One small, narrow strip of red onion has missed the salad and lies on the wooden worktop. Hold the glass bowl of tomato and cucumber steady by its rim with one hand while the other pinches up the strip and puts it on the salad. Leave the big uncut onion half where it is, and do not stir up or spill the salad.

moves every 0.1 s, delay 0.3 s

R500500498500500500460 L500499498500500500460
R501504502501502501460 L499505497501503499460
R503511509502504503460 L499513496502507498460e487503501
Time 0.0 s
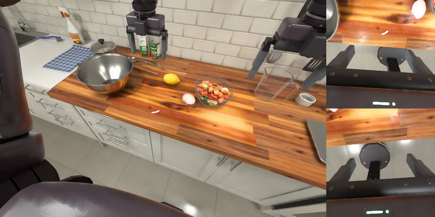C549 R569556316500600500593500463110e578488238 L485567368500600500593500463110e442499305

R505519517503506504500 L499522495503510497500e478506502
R507526522504508506500 L499528493504514496500e471510504
R509530526505510507460 L499532492504517495460
R509531527506511507460 L499533491505517495460e468521507
R509531528506511507460e526533518 L499533491505517494460e468528510
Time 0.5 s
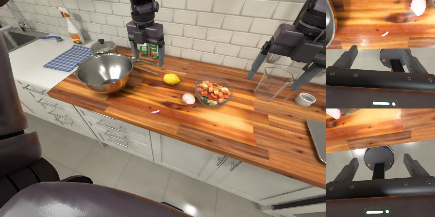C549 R571563322496600503590505457090e582492242 L484574367503600503588498452090e436500305

R509531528506511507500e526538519 L499533490504517494500e470531510
R510530526506512507500e522535515 L499531491505517495500e475529508
R508526523507512508500e519533510 L499528492505517495500e478528505
R506521520507511508500e518533507 L500524493505517495500e480529504
R505519517506511508500e516532505 L500521493505517495500e483527503
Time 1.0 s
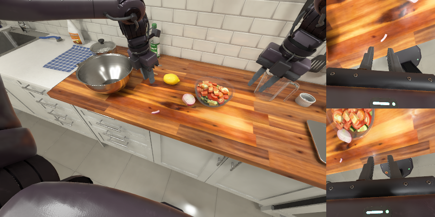C549 R576580338484598515577522441029e596508250 L484593362515598508567496426028e417513308

R505523518505509506500e510530509 L500521494504516495500
R506530521503506503500e501529517 L501524494504515495500
R504533522502503502500e496530521 L501532493503512496500e492523503
R501533520502502502500e494530519 L502542492502509498500e495526507
R500528515502502502500 L503540494502506498500e502519507
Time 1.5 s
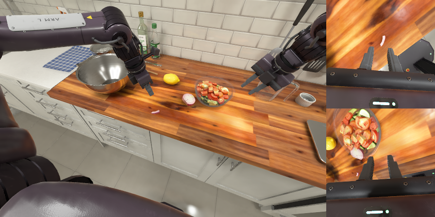C549 R580594349476593528561537430029e605524253 L484606360528596510540498408028e405526310

R500519509502502501500 L504529496502505498500
R500510503 L503516496
L501506496
L500500498
R500499499
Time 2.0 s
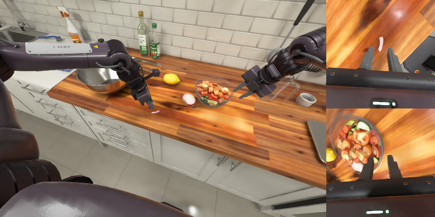C549 R580609358475591532557541429029e604537260 L485625357533594509526500404028e402537310

hold
hold
hold
R500499497
R500498496 L501498497
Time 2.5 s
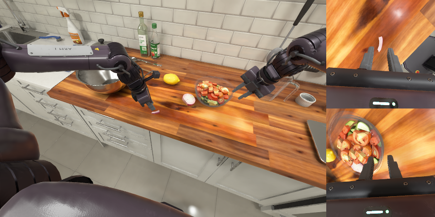C549 R581609359475591532557541429029e604538261 L485626357533594509527500404028e402537311

hold
hold
L500499499
hold
R499502499
R497510502e494511509 L501503499500501500500
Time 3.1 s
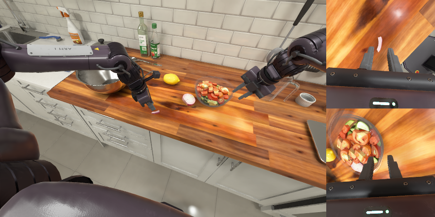C549 R580609358475591532557541429029e604538260 L486626357533594509527500404028e402537311

R495518505e492517512 L503507499
R495521506e492520512 L504510500
R495518505500501501500e492515510 L505512501
R496514502 L505512500500501500500
R497509501500500500497 L504511499
R498504500 L504509499
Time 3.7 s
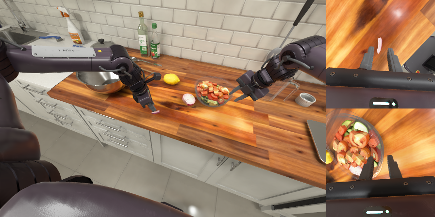C549 R579616361475591532557541429029e603544263 L487629357533594509526500403028e404538312

L503508499
L502506499
R501499498500500500497 L502504500501501500500
L502504500
R500499498500500500497 L502504499
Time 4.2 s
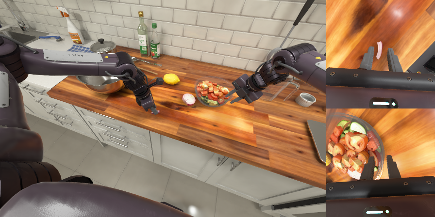C549 R577620362474591532557541428026e601546265 L489635357533594508525500403028e407540315

L502504499
R500499499500500500497 L502503499
L501502499
R500499498500500500497
hold
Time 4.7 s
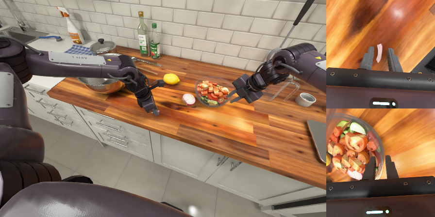C549 R577620362474591531557541428020e601546265 L490638358533594508524500403028e408541316

R500499498500500500497 L500499499500500500497
hold
hold
L501499498
L501499498500500500497
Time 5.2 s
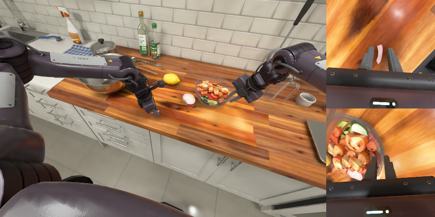C549 R577620362474591531557540428014e601546265 L490639358533594508524500403028e408541316

hold
L500499499500500500497
hold
L500499499500500500497
hold
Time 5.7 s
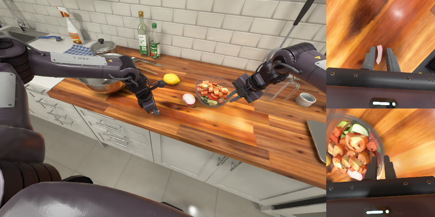C549 R577620362474591531557540428014e601546265 L490639358533594508524500403022e408541316

L500499498500500500497
hold
L500499499500500500497
hold
L500500499500500500497
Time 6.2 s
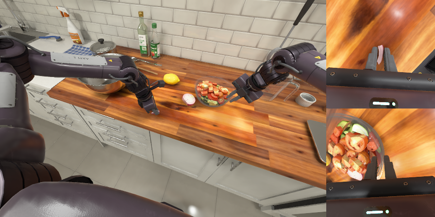C549 R577620362474591531557540428014e601546265 L490639358533594508524500403013e408541316

hold
L499497498
L498488498
L499477499e500489498
L503467501501502499500
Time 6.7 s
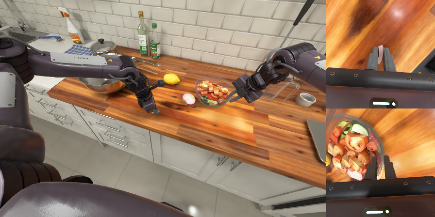C549 R577620362474591531557540428014e601546265 L490638358533594508524500403011e408541316

L506464501501504498500
L507469502500503498500
L506479502500502499500
L504489500
hold
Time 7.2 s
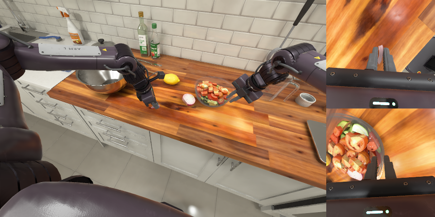C549 R577620362474591531557540428014e601546265 L491626358535593508521500402010e406537314

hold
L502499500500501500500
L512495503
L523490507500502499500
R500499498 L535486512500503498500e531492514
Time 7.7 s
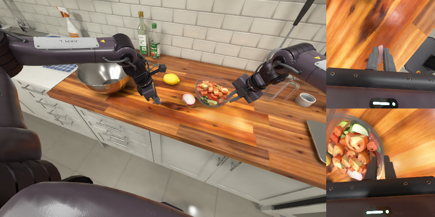C549 R577620362474591531557540428014e601546265 L492620359536593507519500402010e407535313

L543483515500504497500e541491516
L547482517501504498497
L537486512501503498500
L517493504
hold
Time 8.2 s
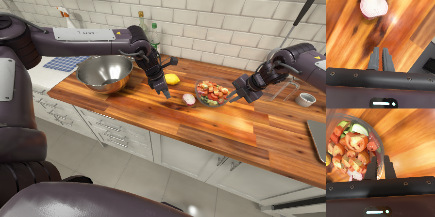C549 R577620362475592531557540428014e601546265 L507615365539592505514499401007e419532319

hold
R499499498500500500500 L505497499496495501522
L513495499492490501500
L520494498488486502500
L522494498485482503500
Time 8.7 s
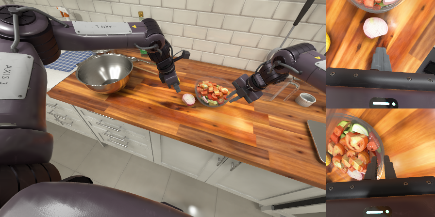C549 R577620362474591531557540428014e601546265 L516612368541591504512499401000e427531321

L525494499483480502500
L526497499482480502500
L526499499483479503500
L526500498483479503500
L525503498483479502500
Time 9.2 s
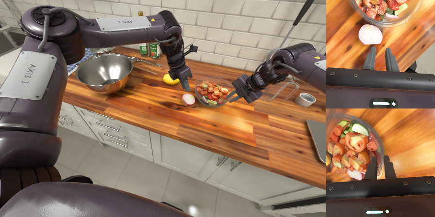C549 R577620362474591531557540428014e600546265 L527609368537592493540477411022e442532324

L525505499483480502500e559517487
L524507499484481502500e561521483
L523505499486482502500e553525482
L517505498489486502500
L510503498493491501500
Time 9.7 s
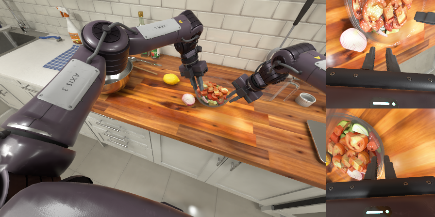C549 R577620362474592531557540428014e600546265 L541610368538589476571455445022e469539321

L503501498497495500500
hold
hold
hold
hold
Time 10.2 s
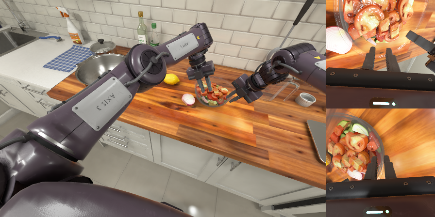C549 R577620362474591531557541429014e600546265 L550613368541586469582450471022e484547315

hold
L496500496
L495500495
hold
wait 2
R499499498500500500514 L492491493
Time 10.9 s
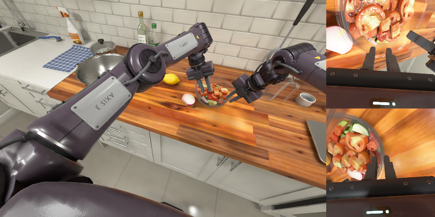C549 R577620362474591531557541429014e600546265 L550613368542586469582450471022e484547315

L486484489499499500500e484486507
L478479484e463480516
L472475478500500500540e444479518
L468473474500501500540e436481515
R498497498 L466477471500501500540e438482507
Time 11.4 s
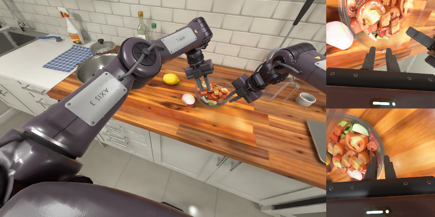C549 R577620362474591531557541429014e600546265 L547610367542586469582450472022e480543317

R500492496 L468481472500500500540e449486501
R503485494 L471483475499500500531e461492498
R505478490 L478487480e475497498
R503472484500500500540 L486491486e486495497
R498467477500500500540 L493496492e496495498
